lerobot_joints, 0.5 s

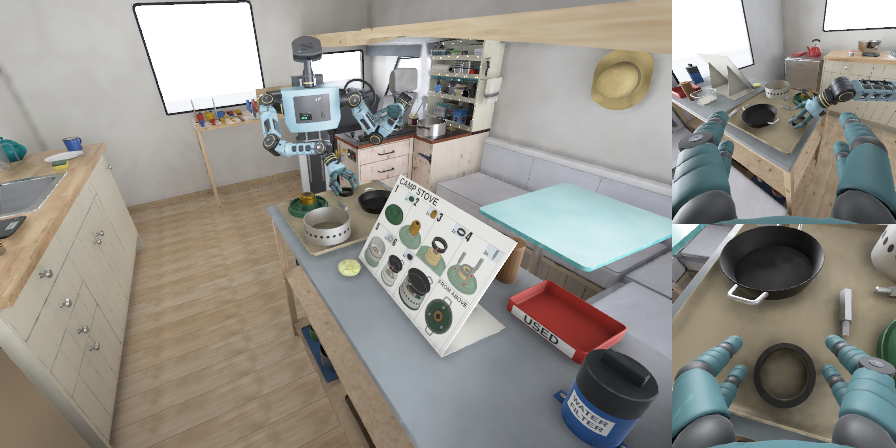R joints 52 3 -61 70 24 -55 119, 629 90 37, 62 36 -70, 51 -86 0, 86, tips 19 -51 131, 19 51 131, -19 51 131, -19 -51 131. L joints -7 28 52 130 98 -84 53, 410 343 273, 74 -62 -24, -65 -76 -6, 112, tips 19 66 131, 19 -66 131, -19 -66 131, -19 66 131. Torso joints 665. Base. Camera 1960 -121 637, -86 10 -51, 15 99 -6
{"right_j1.pos": 51.8, "right_j2.pos": 2.7, "right_j3.pos": -60.6, "right_j4.pos": 69.7, "right_j5.pos": 24.3, "right_j6.pos": -55.2, "right_j7.pos": 118.6, "right_grip.pos": 77, "right_thumb_x.pos": 18.6, "right_thumb_y.pos": -50.9, "right_thumb_z.pos": 131.0, "right_index_x.pos": 18.6, "right_index_y.pos": 51.0, "right_index_z.pos": 131.0, "right_middle_x.pos": -18.6, "right_middle_y.pos": 51.4, "right_middle_z.pos": 130.9, "right_ring_x.pos": -18.6, "right_ring_y.pos": -51.4, "right_ring_z.pos": 131.1, "left_j1.pos": -7.2, "left_j2.pos": 28.2, "left_j3.pos": 52.0, "left_j4.pos": 129.8, "left_j5.pos": 98.1, "left_j6.pos": -84.3, "left_j7.pos": 53.1, "left_grip.pos": 100, "left_thumb_x.pos": 18.6, "left_thumb_y.pos": 66.1, "left_thumb_z.pos": 131.0, "left_index_x.pos": 18.6, "left_index_y.pos": -66.2, "left_index_z.pos": 131.0, "left_middle_x.pos": -18.6, "left_middle_y.pos": -66.2, "left_middle_z.pos": 131.0, "left_ring_x.pos": -18.6, "left_ring_y.pos": 66.2, "left_ring_z.pos": 131.0, "t1.pos": 664.6, "forward.pos": 0.0, "left.pos": 0.0, "turn_left.pos": 0.0}

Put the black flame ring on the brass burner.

{"right_j1.pos": 51.1, "right_j2.pos": 2.3, "right_j3.pos": -60.8, "right_j4.pos": 68.1, "right_j5.pos": 24.0, "right_j6.pos": -53.7, "right_j7.pos": 118.3, "right_grip.pos": 77, "right_thumb_x.pos": 18.6, "right_thumb_y.pos": -50.6, "right_thumb_z.pos": 131.0, "right_index_x.pos": 18.6, "right_index_y.pos": 50.6, "right_index_z.pos": 131.0, "right_middle_x.pos": -18.6, "right_middle_y.pos": 51.4, "right_middle_z.pos": 131.0, "right_ring_x.pos": -18.6, "right_ring_y.pos": -50.9, "right_ring_z.pos": 131.1, "left_j1.pos": -7.1, "left_j2.pos": 28.3, "left_j3.pos": 51.9, "left_j4.pos": 129.6, "left_j5.pos": 98.0, "left_j6.pos": -84.2, "left_j7.pos": 53.1, "left_grip.pos": 100, "left_thumb_x.pos": 18.6, "left_thumb_y.pos": 66.1, "left_thumb_z.pos": 131.0, "left_index_x.pos": 18.6, "left_index_y.pos": -66.2, "left_index_z.pos": 131.0, "left_middle_x.pos": -18.6, "left_middle_y.pos": -66.2, "left_middle_z.pos": 131.0, "left_ring_x.pos": -18.6, "left_ring_y.pos": 66.2, "left_ring_z.pos": 131.0, "t1.pos": 664.5, "forward.pos": 0.0, "left.pos": 0.0, "turn_left.pos": 0.0}
